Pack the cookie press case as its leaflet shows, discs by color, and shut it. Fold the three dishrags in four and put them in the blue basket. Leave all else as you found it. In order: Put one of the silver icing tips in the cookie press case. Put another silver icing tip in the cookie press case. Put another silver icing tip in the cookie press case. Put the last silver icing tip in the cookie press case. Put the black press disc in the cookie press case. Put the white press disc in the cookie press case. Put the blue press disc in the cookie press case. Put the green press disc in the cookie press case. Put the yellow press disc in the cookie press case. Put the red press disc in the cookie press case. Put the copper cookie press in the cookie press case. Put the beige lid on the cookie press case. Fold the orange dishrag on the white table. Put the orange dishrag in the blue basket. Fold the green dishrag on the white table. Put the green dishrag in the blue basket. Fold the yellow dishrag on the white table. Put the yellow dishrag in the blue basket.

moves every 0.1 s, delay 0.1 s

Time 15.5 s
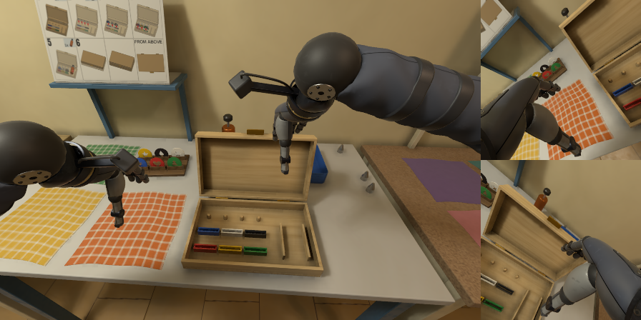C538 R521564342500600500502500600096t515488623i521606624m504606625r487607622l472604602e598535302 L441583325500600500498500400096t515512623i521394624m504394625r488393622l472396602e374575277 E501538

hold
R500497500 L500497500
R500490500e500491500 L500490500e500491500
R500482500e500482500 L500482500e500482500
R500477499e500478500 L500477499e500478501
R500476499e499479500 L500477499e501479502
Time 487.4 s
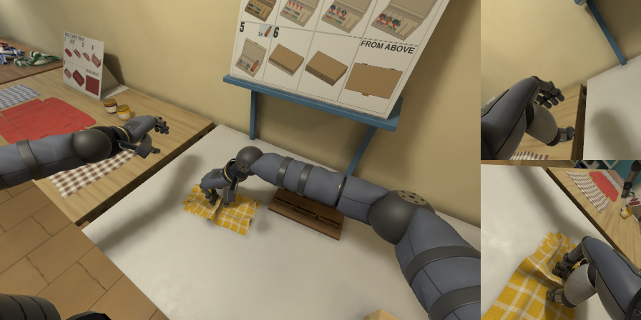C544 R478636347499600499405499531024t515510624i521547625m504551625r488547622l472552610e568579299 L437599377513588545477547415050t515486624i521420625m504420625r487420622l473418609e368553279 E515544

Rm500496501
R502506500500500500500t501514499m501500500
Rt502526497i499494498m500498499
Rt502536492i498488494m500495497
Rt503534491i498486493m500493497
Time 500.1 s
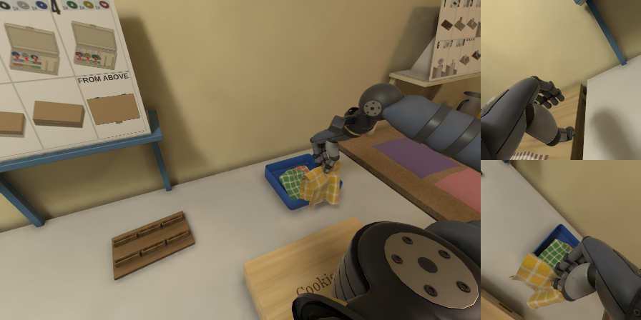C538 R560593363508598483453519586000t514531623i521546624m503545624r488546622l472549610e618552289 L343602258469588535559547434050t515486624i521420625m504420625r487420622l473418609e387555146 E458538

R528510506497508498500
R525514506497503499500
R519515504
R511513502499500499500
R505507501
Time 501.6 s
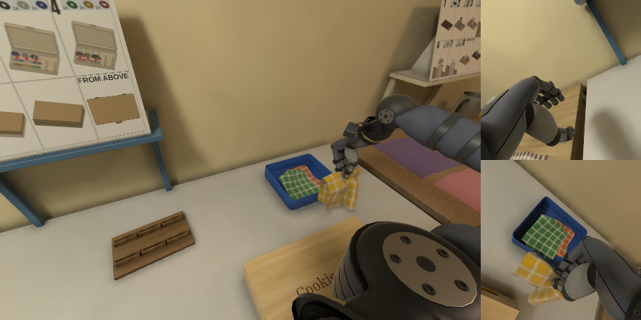C538 R573601366509597478463524590000t514531623i521546624m503545624r488546622l472549610e618552287 L343602258469588535559547434050t515486624i521420625m504420625r487420622l473418609e387556146 E458538

R500502500
R499506502
R498510504499500500500
R497512506
R496513509
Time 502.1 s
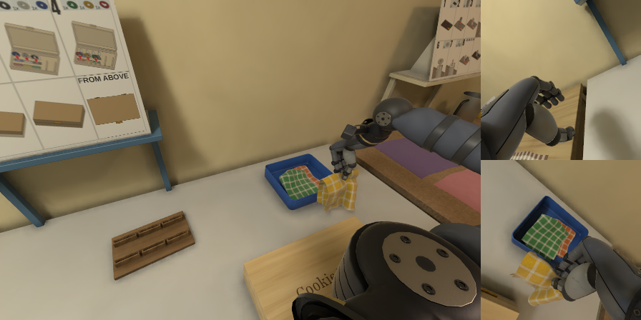C538 R573604368509597477463525589000t514531623i521546624m503545624r488546622l472549610e618552289 L343602258469588535559547434050t515486624i521420625m504420625r487420622l473418609e387556147 E458538

R495513512499500499500
R493512515
R492510517500500500500
R493509517
R494508517e494506518
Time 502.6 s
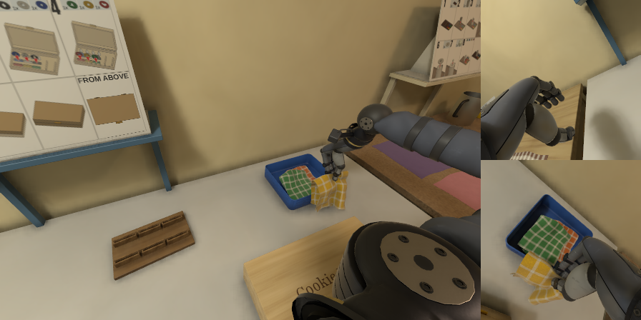C538 R569610375510596476463526589000t514531623i521546624m503545624r488546622l472549610e615552298 L343602258469588535559547434050t515486624i521420625m504420625r487420622l473418609e387555146 E458538

R493508517e493505518
R492507518
R492507517
R492507517
R493507518
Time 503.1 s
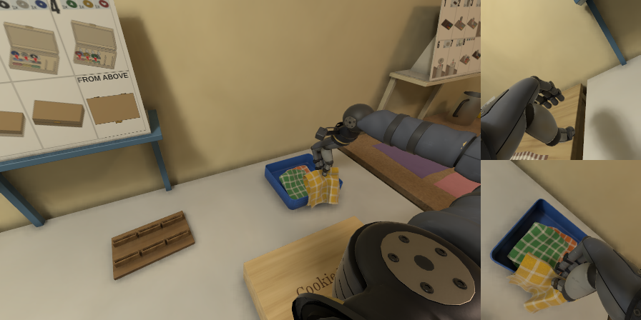C538 R565614385510596476463526589000t514531623i521546624m503545625r488546622l472549610e611553308 L343601258469588535559547434050t515486624i521420625m504420625r487420622l473418609e387555146 E458538

R493506518
R493506518
R493506517
R493505516
R494504513
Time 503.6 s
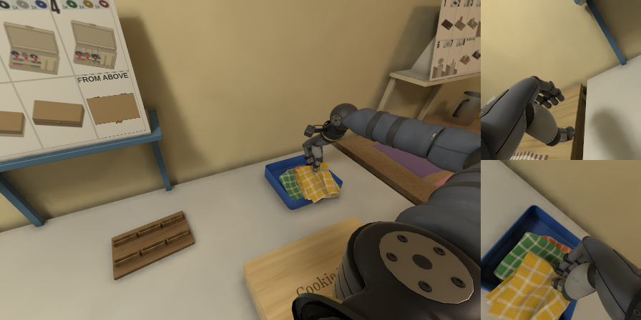C538 R562618394510596476463526589000t514531623i521546624m503545625r488546622l472549610e607554316 L343601258469588535559547434050t515486624i521420625m504420625r487420622l473418609e387555146 E458538

R496503510
R497502507
R499501503
hold
hold
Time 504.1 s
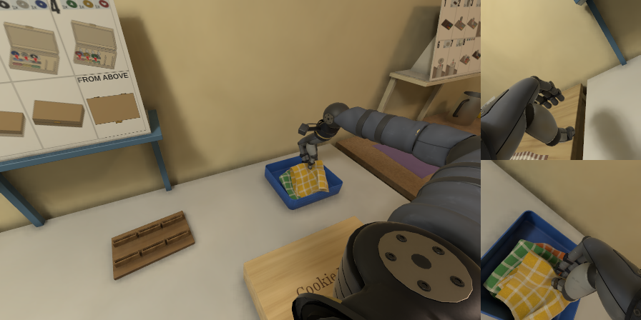C538 R560619399510597476463526589000t514531623i521546624m503545625r488546622l472549610e604554320 L343601258469588535559547434050t515486624i521420625m504420625r487420622l473418609e387555146 E458538

hold
R499501502
R497502505
R496503507
R495504509
R494505511
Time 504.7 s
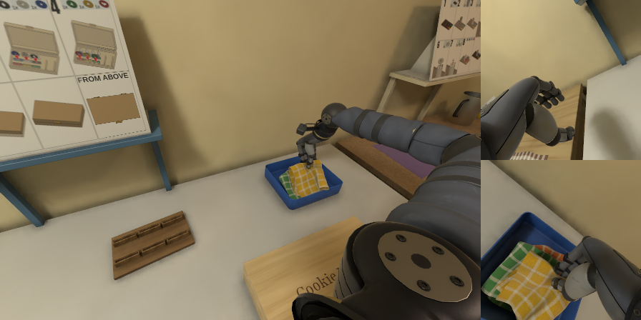C538 R558620401510597476463526589000t514531623i521546624m503545625r488546622l472549610e601555323 L343601258469588535559547434050t515486624i521420625m504420625r487420622l473418609e387555146 E458538

R493507512501501500500
R494508511
R495507509501500500500
R496505506
R498504503501500501500
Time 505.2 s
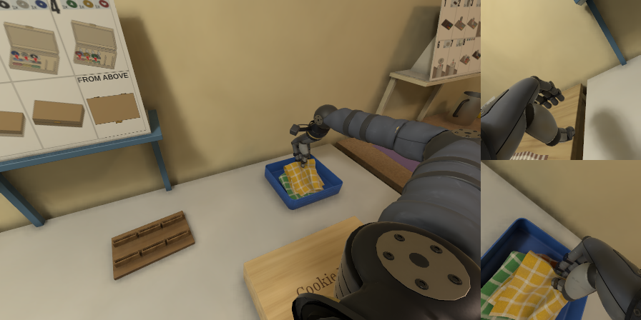C538 R555624406510597477463525590000t514531623i521546624m503546625r488546622l472549610e598555327 L343601258469588535559547434050t515486624i521420625m504420625r487420622l473418609e387555146 E458538

R499502502
R500500501501500500500
R500500500
hold
Rt504525491m502494497r500501500
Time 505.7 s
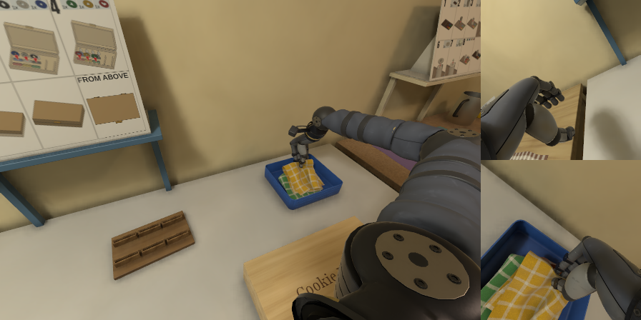C538 R555625407509597478463524590000t514531623i521546624m503546625r488546622l472549610e597556328 L343601258469588535559547434050t515486624i521420625m504420625r487420622l473418609e387555146 E458538

R500501500t503517494i500495497m501500498r499508501l499506501
R500502500t501502499i501513502m500515501r499517501l498516501
Rt501491501i500524502m500522501r499524500l500522500
R500501500t500486502i499522501m501525501r501519499
Rt500488502i499517500m501515500r501511499
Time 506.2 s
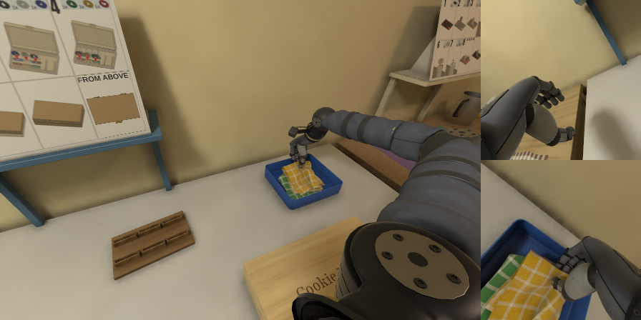C538 R555626407509597478463524590027t515525624i521566626m503567626r487570622l471570610e597556328 L343601258469588535559547434050t515486624i521420625m504420625r487420622l473418609e387555146 E458538

Ri500507499l501506499
R500499500t500499500
hold
R500497500
R499496500
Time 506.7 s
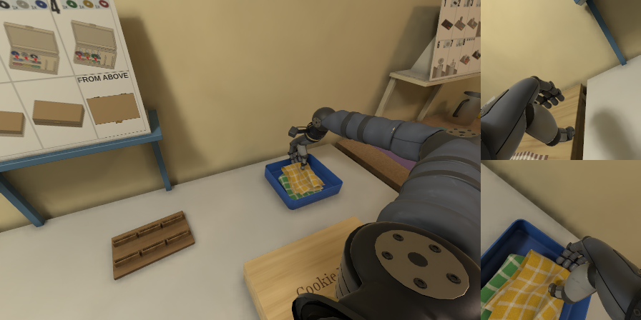C538 R555625408509597478463524590038t515520624i521573625m504574625r488573622l472575609e597556328 L343601258469588535559547434050t515486624i521420625m504420625r487420622l473418609e387555146 E458538

R499494501
R500492501
R500489501
R500485500
R501480498
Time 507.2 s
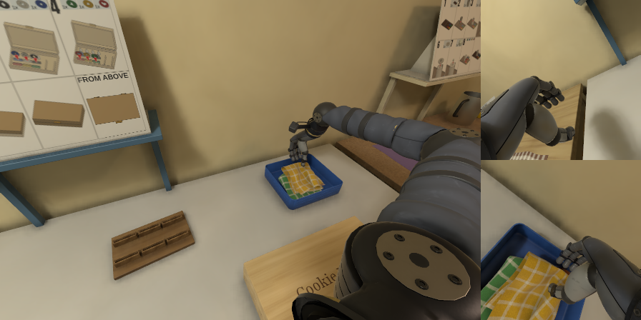C538 R554620408509597478463524590038t515520624i521573625m504574625r488573622l472576609e597555328 L343601258469588535559547434050t515486624i521420625m504420625r487420622l473418609e387555146 E458538

R502477496
R503475492
R504474488
R506475486
R507479484
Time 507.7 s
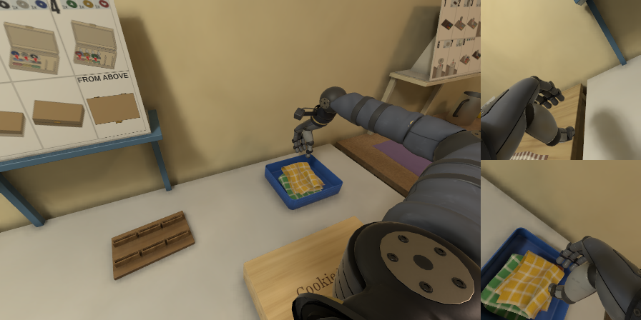C538 R556606403509597479463523590038t515520624i521573625m504574625r488573622l472576609e602554323 L343601258469588535559547434050t515486624i521420625m504420625r487420622l473418609e387555146 E458538

R506485486
R504489489
R502495494e503503497
hold
hold
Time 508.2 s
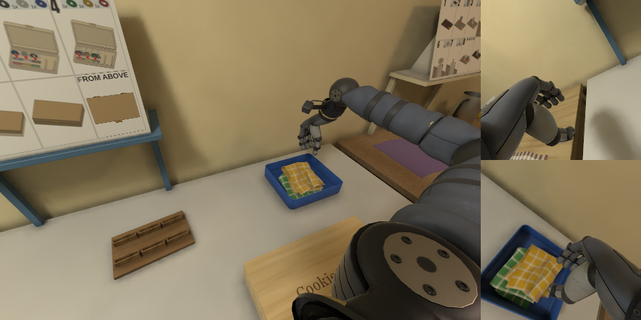C538 R558601398509597478463524590038t515520624i521573625m504574625r488573622l472576609e605554319 L343601258469588535559547434050t515486624i521420625m504420625r487420622l473418609e388555146 E458538

hold
R500498498t500496500i500504500m500504500r500505500l500504500 Lt500504500i500496500m500496500r500496500l500496500
R501496496501500500500t500488500i500513500m500512500r500513500l500513500 Lt500512500i500488500m500488500r500487500l500488498
R501494494502500501500t500480500i500520500m500520500r500520500l501517499 Lt500520500i500480500m500480500r500480499l500483495
R501493493502500501500t500475499i500524500m500524500r500523500l500518495 Lt500522498i500479499m500478500r500478499l499483493
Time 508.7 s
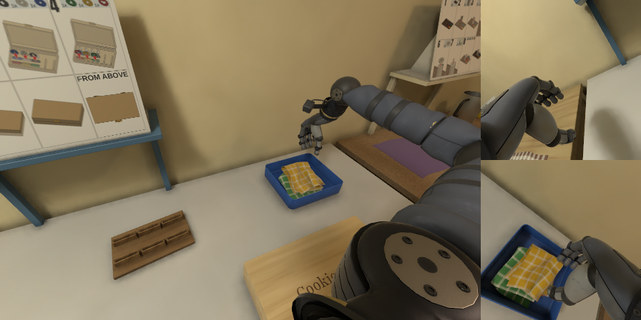C538 R559599397509597479463522590061t515509625i521586625m504585626r488586622l472589609e606554317 L343601258469588535559547434074t515497625i521408626m504409626r487408622l473407607e388555146 E458538

R501491491503500501500t500479499i500518500m500521500r500521500l500515493 Lt500515498
R501489490503500502500t500487498l499511494 Li500494499
R501489489503499502500i500504499
R501490488503499501500
R501490488503500501500e507505487 Le500499500
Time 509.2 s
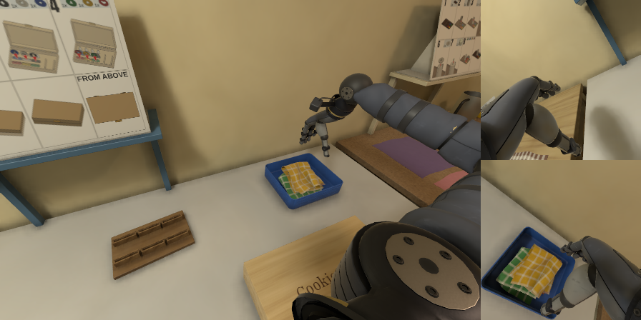C538 R559595392506599485462517591096t515488623i521604625m504606626r488607622l473601604e609554312 L343601258469588535559547434096t515512623i521394624m504394625r487393621l472396602e387555146 E458538

R501490488503500502500
R501491487503500502500
R500491487503500501500
R500491487503499501500
R501491487504499502500
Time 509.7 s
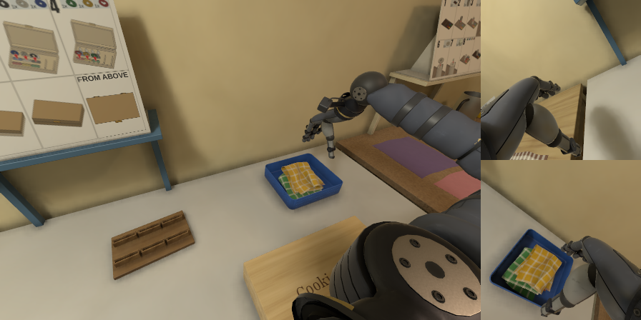C538 R559589385504600492461509592096t515488623i521606624m504606626r488607622l472601604e613556303 L343601258469588535559547434096t515512623i521394624m504394625r487393621l471396602e387555146 E458538

R500492487504499502500
R500492486504499502500
R500492486504499502500
R500493486503499502500
R500493486503499502500
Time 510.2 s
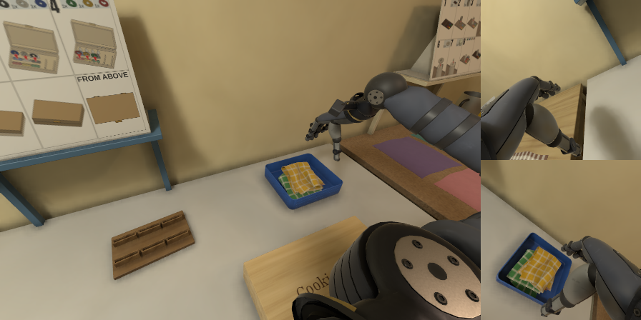C538 R559585377500600500459500591096t515488623i521606624m504606626r488607622l472601604e617557294 L343601258469588535559547434096t515512623i521394624m504394625r487393621l471396602e387555146 E458538

R500493486504500502500
R500493486504500502500e503509485
R500493486503499502500
R500494488503499501500
R500495490503499501500
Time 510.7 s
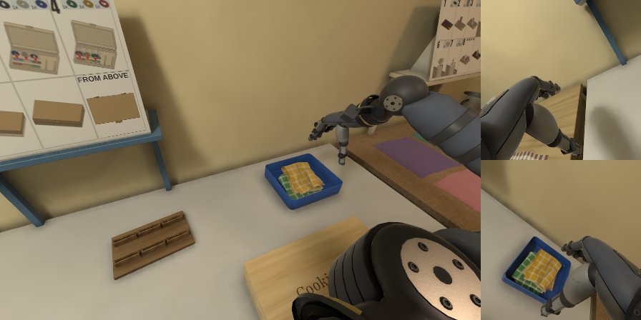C538 R559581370497600507458492591096t515488623i521606624m504606626r488607622l472601604e618561286 L343601258469588535559547434096t515512623i521394624m504394625r487393621l471396602e387555146 E458538

R500497492
R500498495501500501500
R500499498
hold
R500499500
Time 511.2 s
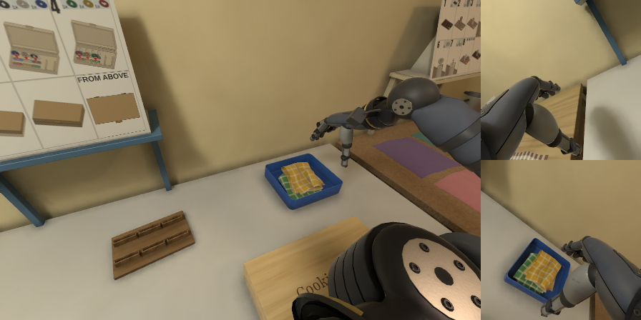C538 R559580368496599509458490590096t515488623i521606624m504606626r488607622l472601604e619562283 L343601258469588535559547434096t515512623i521394624m504394625r487393621l471396602e387555146 E458538

hold
hold
hold
hold
hold
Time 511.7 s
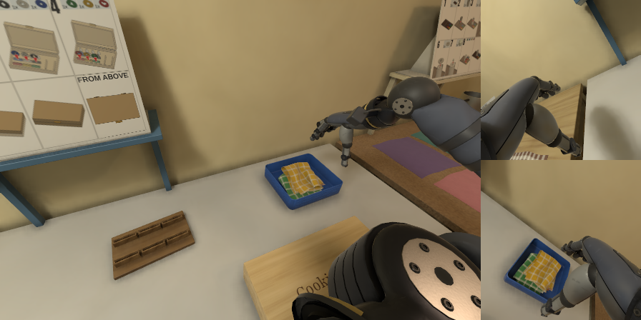C538 R559580368496599509458490590096t515488623i521606624m504606626r488607622l472601604e619562283 L343601258469588535559547434096t515512623i521394624m504394625r487393621l472396602e387555146 E458538

hold
hold
hold
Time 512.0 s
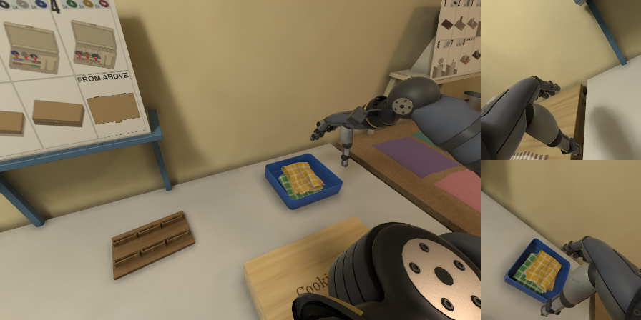C538 R559580368496599509458490590096t515488623i521606624m504606626r488607622l472601604e619562283 L343601258469588535559547434096t515512623i521394624m504394625r487393621l471396602e387555146 E458538

hold
hold
hold
hold
hold
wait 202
done
